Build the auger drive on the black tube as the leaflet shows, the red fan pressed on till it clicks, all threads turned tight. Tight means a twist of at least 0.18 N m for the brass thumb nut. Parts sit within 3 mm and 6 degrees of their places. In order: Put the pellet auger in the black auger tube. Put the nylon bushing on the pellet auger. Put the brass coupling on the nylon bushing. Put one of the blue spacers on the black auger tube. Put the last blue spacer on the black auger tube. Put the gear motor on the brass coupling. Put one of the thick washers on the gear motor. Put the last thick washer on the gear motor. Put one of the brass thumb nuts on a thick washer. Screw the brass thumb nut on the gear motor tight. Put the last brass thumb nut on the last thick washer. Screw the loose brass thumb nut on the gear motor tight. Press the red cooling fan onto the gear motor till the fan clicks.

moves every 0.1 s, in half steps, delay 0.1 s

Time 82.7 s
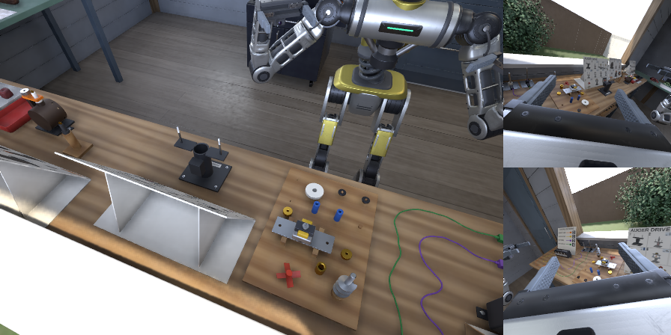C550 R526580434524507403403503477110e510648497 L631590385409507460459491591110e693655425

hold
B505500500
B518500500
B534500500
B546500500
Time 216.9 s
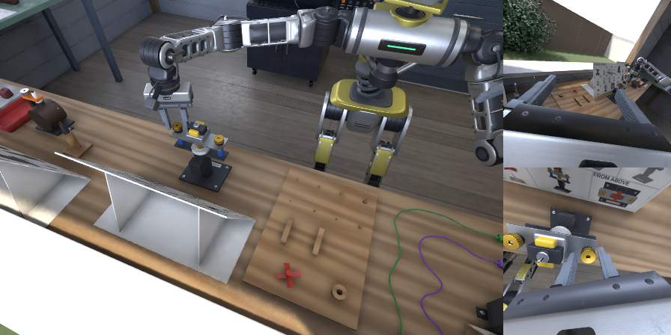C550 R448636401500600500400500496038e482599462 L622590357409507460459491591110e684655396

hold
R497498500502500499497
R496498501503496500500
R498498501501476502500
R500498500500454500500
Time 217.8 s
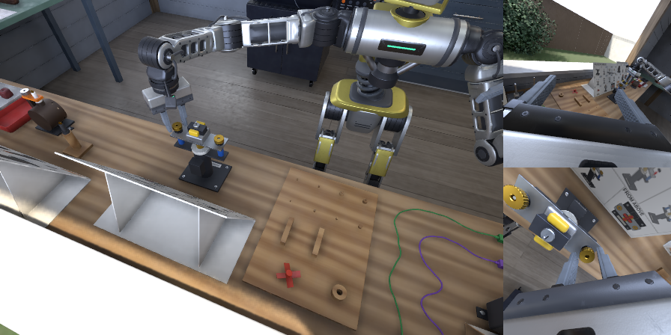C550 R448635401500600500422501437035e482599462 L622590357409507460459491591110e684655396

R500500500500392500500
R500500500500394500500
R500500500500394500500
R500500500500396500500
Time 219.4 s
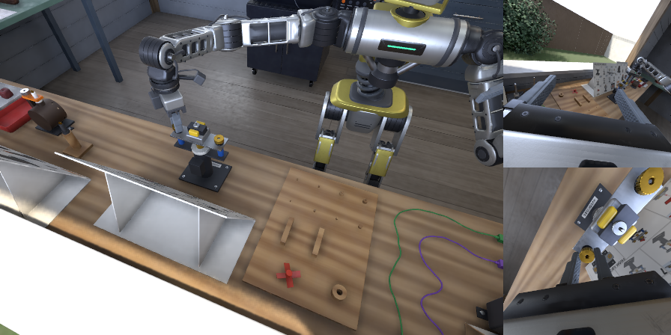C550 R448635401500600500545500411026e482599462 L622590357409507460459491591110e684655396

R500500500500574500500
R500500500500596500500
R500500500500606500500
R500500500500608500500
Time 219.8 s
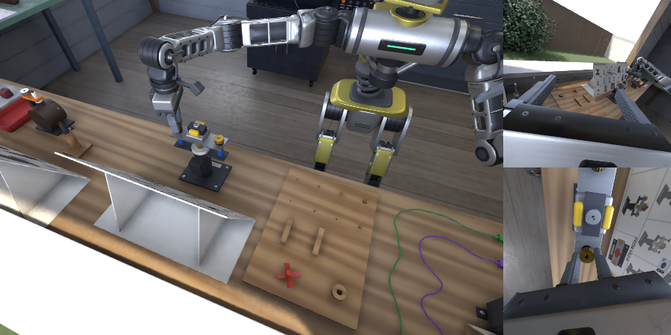C550 R448635401500600501486501401026e482599462 L622590357409507460459491591110e684655396

R500500500500608500500
R500500500500610500500
R500500500500610500500e498496501
R500500500500608500500
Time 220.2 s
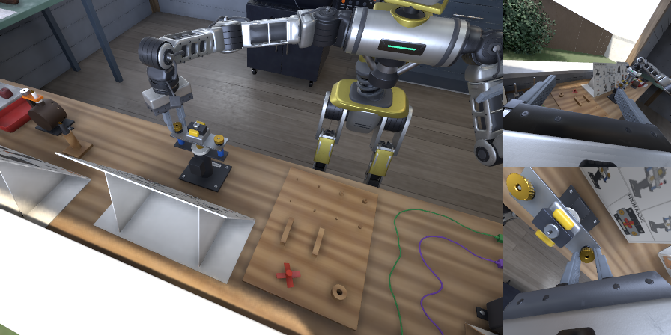C550 R448635401500600501417501444026e482600461 L622590357409507460459491591110e684655396

R500500500500608500500
R500500500501610502500
R500500500501610502500
R500500500500608500500
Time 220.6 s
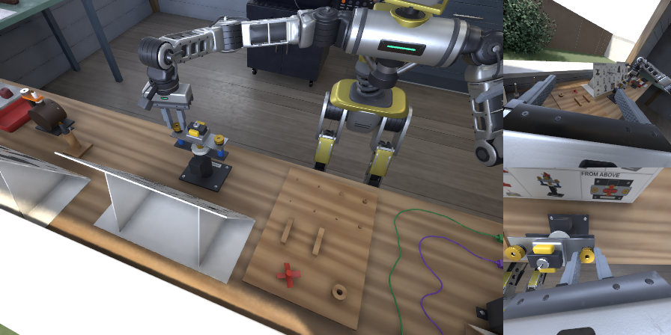C550 R448636401500600501403500523026e482599462 L622590357409507460459491591110e684655396

R500500500500608500500
R500500500501608502500
R500500500501608502500
R500500500501610502500
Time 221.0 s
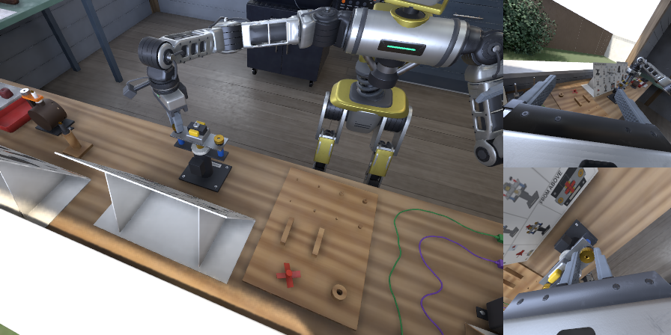C550 R448636401500600500451500587026e482600461 L622590357409507460459491591110e684655396

R500500500501610502500
R500500500501608502500
R500500500500608500500
R500500500500608500500
